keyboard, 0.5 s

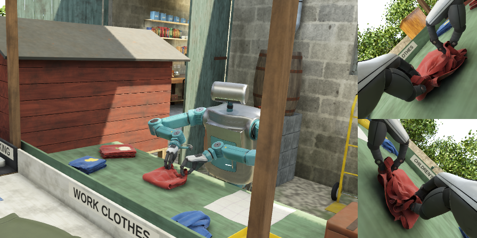R -13 673 1896, -15 90 -41, -31 -44 -84, 0, tips 16 44 122, 21 55 125, 4 55 124. L 75 672 1807, -40 91 -13, 86 42 28, 3, tips 17 -40 122, 21 -59 125, 4 -58 124. Base. Camera 718, 1 20 98, 100 -6 0

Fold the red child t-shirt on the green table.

R> a2 r20 s3 i1 L> a3 r18 s4 x3 index 0 1 -1
